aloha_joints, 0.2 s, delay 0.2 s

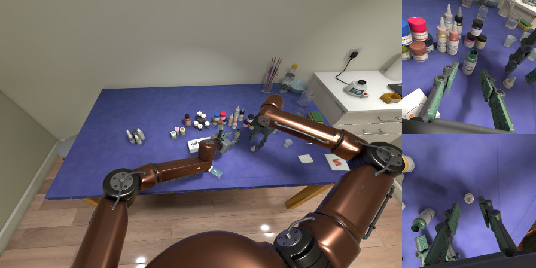R joints 35 94 -24 114 94 -88 -69, 528 -510 67, 0 0 -100, -98 -20 0, 42. L joints 97 5 -96 73 23 -21 -104, 622 -426 56, 35 -79 -50, -92 -40 0, 50. Torso joints 239. Camera 191 -32 780, 57 -26 -78, -41 -91 0
[1.685, 0.085, -1.673, 1.272, 0.401, -0.366, -1.819, 0.36, 0.613, 1.644, -0.410, 1.990, 1.646, -1.531, -1.211, 0.31, 0.239]

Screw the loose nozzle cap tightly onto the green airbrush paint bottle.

[1.687, -0.005, -1.700, 1.119, 0.443, -0.299, -1.841, 0.36, 0.584, 1.618, -0.437, 1.989, 1.599, -1.493, -1.208, 0.31, 0.240]
